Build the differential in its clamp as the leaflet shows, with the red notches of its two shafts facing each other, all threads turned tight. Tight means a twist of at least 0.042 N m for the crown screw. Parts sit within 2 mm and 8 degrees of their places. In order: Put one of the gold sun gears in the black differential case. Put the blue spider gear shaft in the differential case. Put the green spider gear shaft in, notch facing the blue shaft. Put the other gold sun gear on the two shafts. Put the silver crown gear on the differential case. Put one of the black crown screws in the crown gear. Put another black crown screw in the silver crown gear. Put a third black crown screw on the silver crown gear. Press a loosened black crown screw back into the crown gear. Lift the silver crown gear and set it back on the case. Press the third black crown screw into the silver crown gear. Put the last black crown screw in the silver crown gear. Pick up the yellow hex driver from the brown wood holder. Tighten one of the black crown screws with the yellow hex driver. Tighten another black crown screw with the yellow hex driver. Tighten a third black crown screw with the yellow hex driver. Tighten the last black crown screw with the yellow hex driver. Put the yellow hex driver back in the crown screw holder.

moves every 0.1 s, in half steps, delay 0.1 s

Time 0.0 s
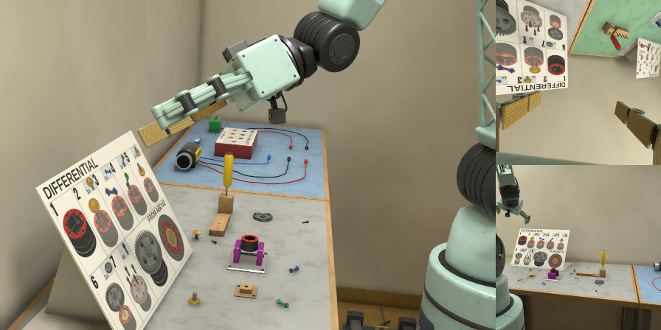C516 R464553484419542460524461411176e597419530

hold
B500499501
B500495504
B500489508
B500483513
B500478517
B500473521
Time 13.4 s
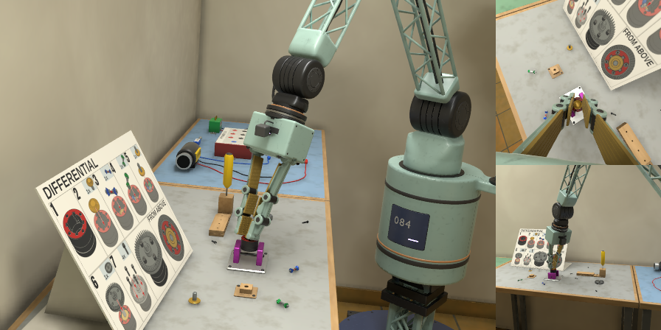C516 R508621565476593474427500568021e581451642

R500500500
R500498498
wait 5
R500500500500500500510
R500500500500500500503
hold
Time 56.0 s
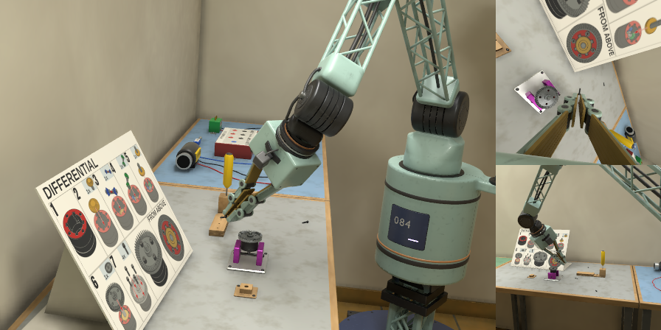C516 R501617577453578541446437556005e585469615

R512488490548444502500
R512488488551446500500
R512488490553446500500
R512488490555448501500
R512486490554450503500
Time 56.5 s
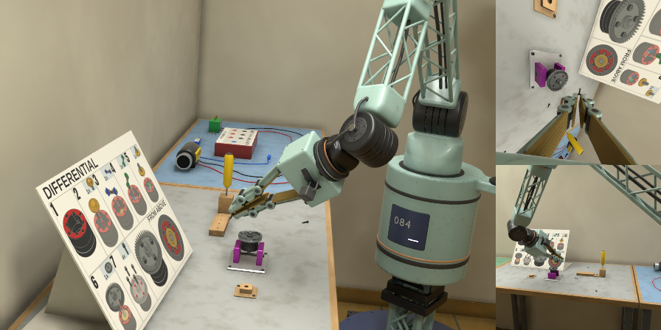C516 R504614574430558542432428488005e594472606

R514486488556452503500
R514488488556452503500
R512488490558454503500
R512488490558456503500
R512488488558460505500
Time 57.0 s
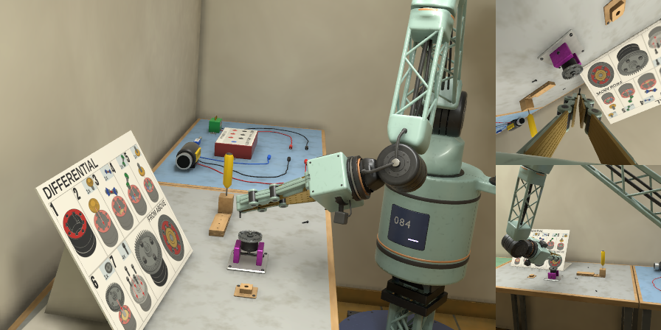C516 R507610571414539532451448430005e602475599

R512496490556462505500
R510522489552464504500
R510542491546468505500
R507538493534476505500
R505516497520486503500
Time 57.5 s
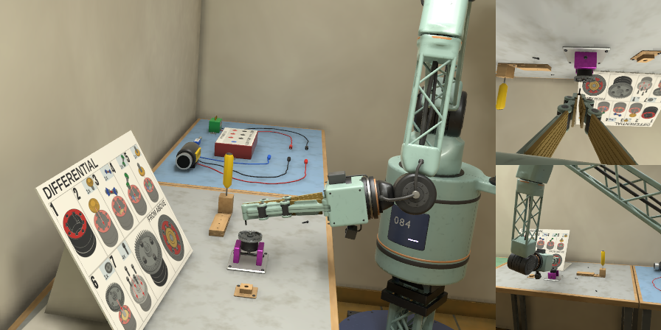C516 R510614568403522513485494401005e605482593

hold
R500500500502500498500
hold
hold
hold
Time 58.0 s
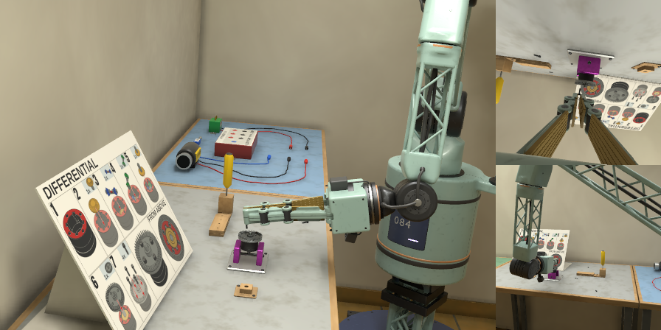C516 R510615568403521510489500401005e604485591

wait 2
R500508500
R498514500
R498514500
R500510500
R500508500
R500506500
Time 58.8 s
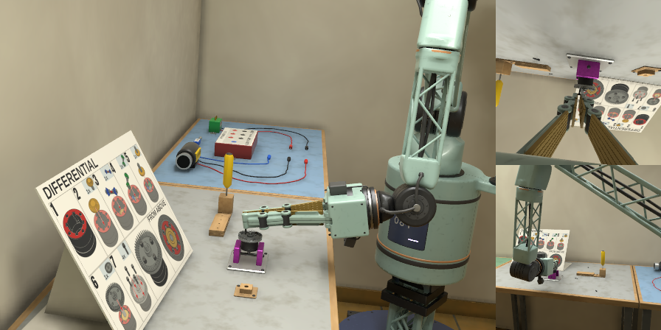C516 R510618568403521511489500401005e604487590

R500504500
R500502500
R500502500
hold
hold
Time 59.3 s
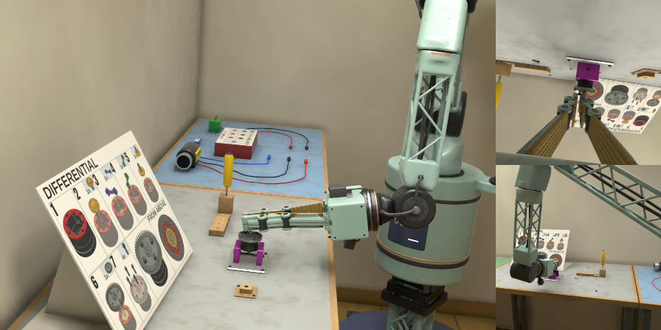C516 R510619568403521510489500401005e603488589

hold
hold
R500502500
R500504502
hold
R500502500
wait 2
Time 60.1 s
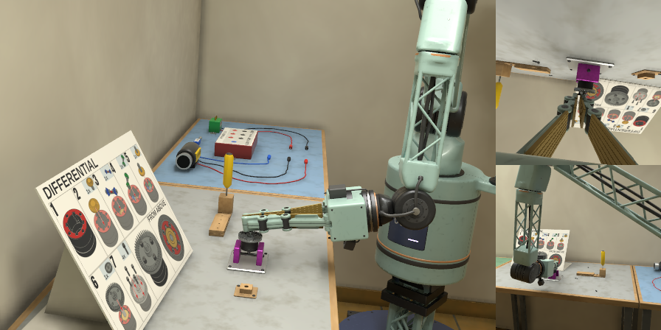C516 R510620568403521510489500401005e603488589

hold
R500500500500500500510
R500500500500500500507
hold
hold
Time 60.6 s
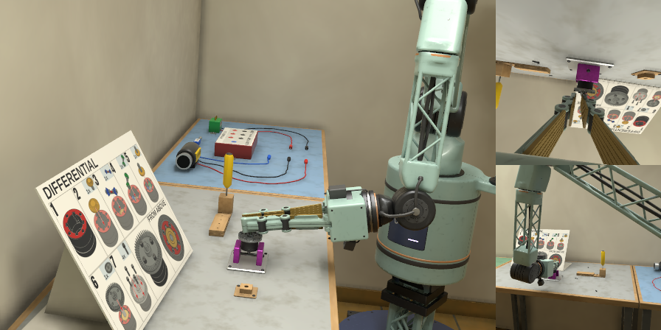C516 R510620568403521510489500401013e603488589

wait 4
R500476500500500500517
R500454500498500500500
R501452504490504498500
R499468506480512499500
R497484508466522498500
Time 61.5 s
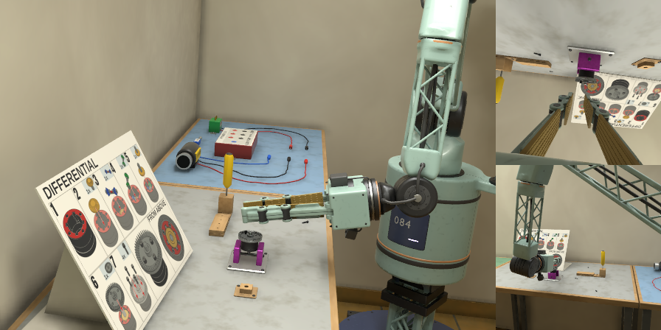C516 R510614568403521510489498401030e605482593

R498500512452530496500
R498504514444536497500
R497504516441538499500
R497506516439540498500
R497506516439542498500
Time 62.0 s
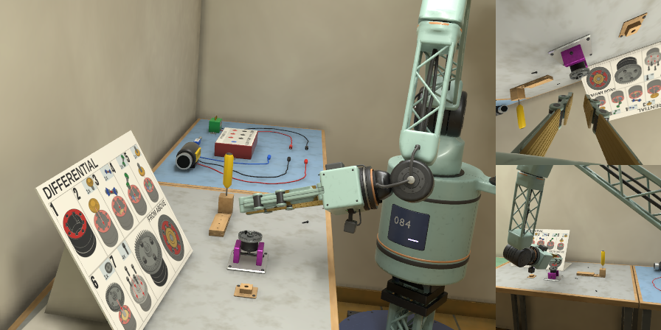C516 R510611572409531526462455419030e605478597

R497506516439544500500
R497508516441544501500
R497506516441546501500
R497506516443548503500
R498506514445550503500
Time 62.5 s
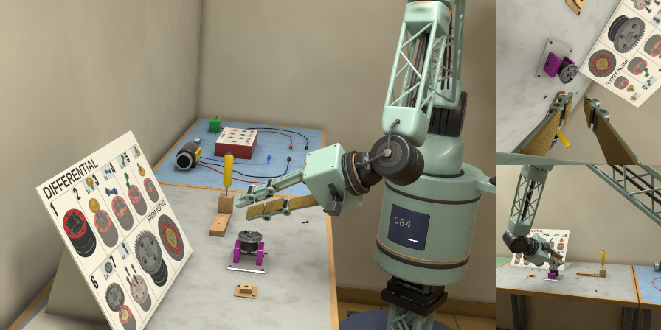C516 R509613576420547538442424470030e601473602

R497506516445552503500
R497504516445554503500
R497506516447554503500
R497506516449556504500
R497504516451558504500
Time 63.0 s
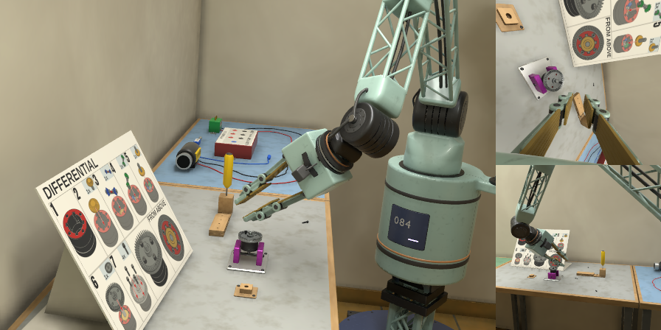C516 R509615580440567543452426547030e595468611

R498506514453560504500
R497508516455562503500
R499506516457562503500
R498504514457564503500
R498504514459566503500
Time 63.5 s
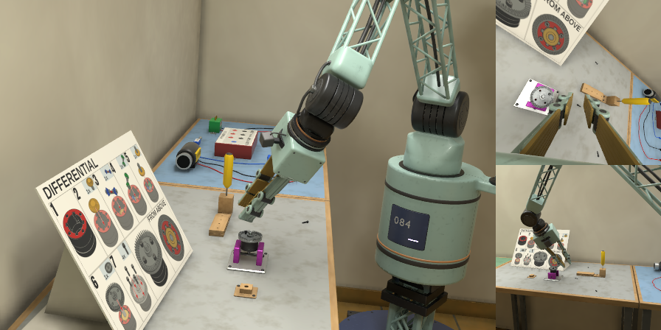C516 R508617584460583539498456590030e588462620

R497506516463566502500
R497506516465566500500
R497506516465568500500
R497506516467570501500
R497504516470570499500
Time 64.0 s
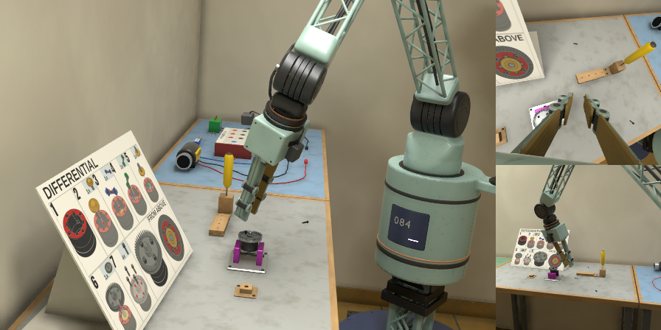C516 R508618588478593528557489581030e581458631

R498506514472572497500
R498504514472572497500
R497508516474572496500
R497510518477572494500
R498524514479568494500
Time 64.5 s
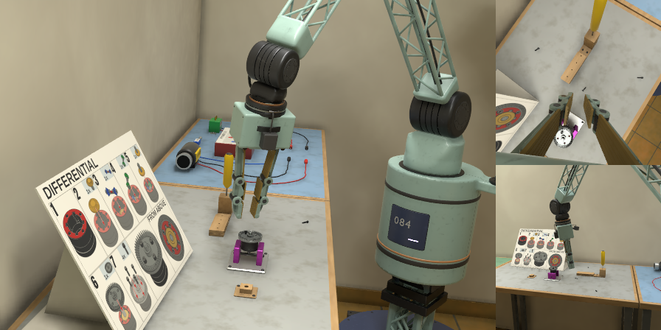C516 R507620592493599513596504526030e574455642

R500532512483562495500
R498524510488546496500
R499510506492526497500
R500500502496512497500
hold
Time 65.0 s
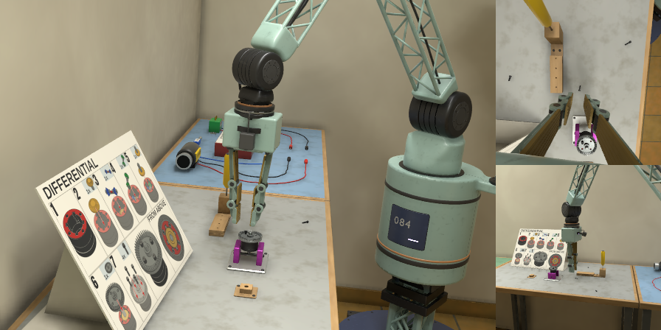C516 R507625595500600500597501476030e569455647

hold
hold
hold
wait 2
R502516500500500500484
R502534500500498500500
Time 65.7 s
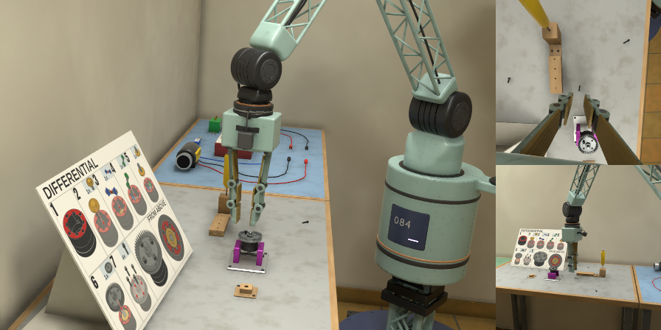C516 R507625595500600500597500475030e569455648

R500550500
R500550500
R500538500
R500520500
hold
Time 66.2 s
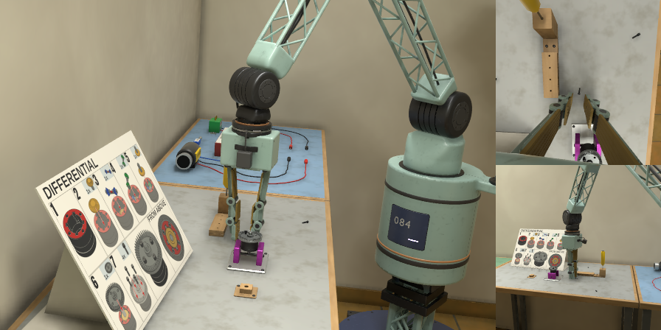C516 R507636595501600500597499476030e564461643

R500504500
hold
R500502500500500500493
R500502500500500500493
R500500500500500500494
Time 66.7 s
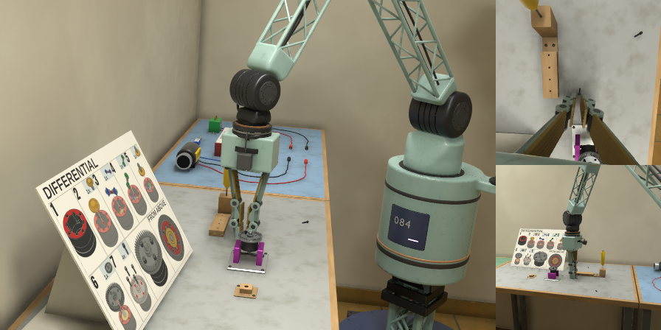C516 R507637595500600500597500476011e564461643

hold
hold
hold
hold
hold
R500486500
